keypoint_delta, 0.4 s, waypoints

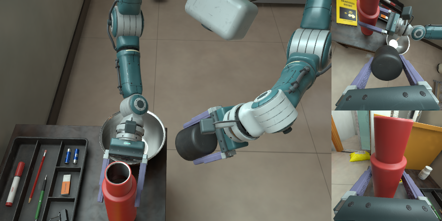R -95 685 255, -11 28 -95, -99 -6 10, 73. L 74 592 351, -48 84 23, -27 -39 88, 72. Camera 876, 1 80 60, 100 -2 0

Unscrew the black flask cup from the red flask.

R473533496492504504517515501 L500524502498478514489491546
